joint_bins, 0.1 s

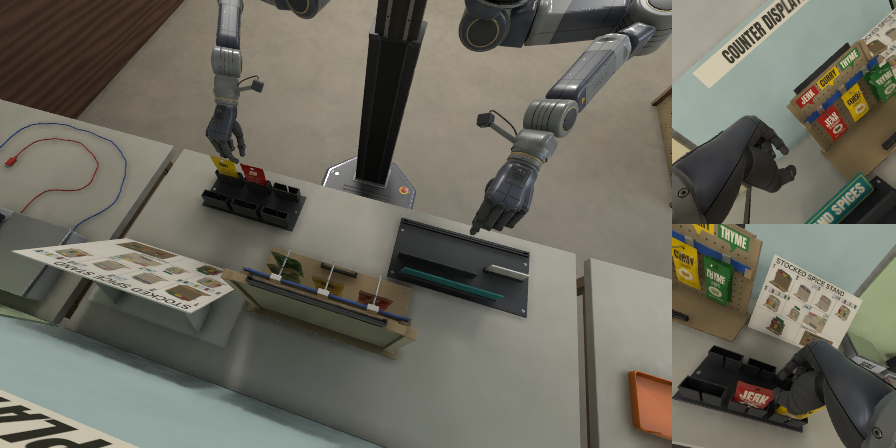R joints 104 77 -109 120 53 -37 42, 409 -330 162, 14 22 -96, 98 -15 11, 5, tips 15 32 124, 15 62 125, 7 44 74, -10 40 66, -21 39 60. L joints 86 98 -98 114 61 -21 37, 515 292 296, 41 -10 -91, -88 23 -42, 9, tips 15 -30 124, 15 -64 126, 6 -44 74, -10 -40 66, -22 -39 60. Torso joints 594. Base. Camera 870 99 874, -42 -13 -90, -29 96 0

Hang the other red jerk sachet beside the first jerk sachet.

128 128 128 128 128 128 128 13 128 128 128 128 128 128 128 128 128 128 128 128 128 128 128 128 128 128 128 128 128 128 23 128 128 128 128 128 128 128 128 128 128 128 128 128 128 128 128 128 128 128
